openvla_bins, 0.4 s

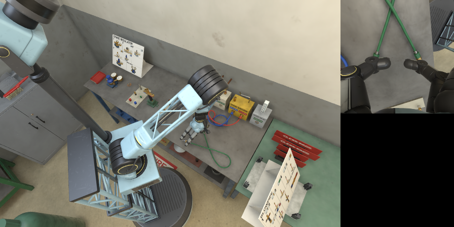R 203 146 1378, 8 61 79, -85 45 -26, 26, tips 0 -26 158, 30 124 157, 0 24 160, -30 125 157. Base. Camera 1344, -15 -53 -84

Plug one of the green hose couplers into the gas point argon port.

150 118 134 143 152 170 44 128 128 128 128 128 128 128 128 128 128 128 128 128 128 128
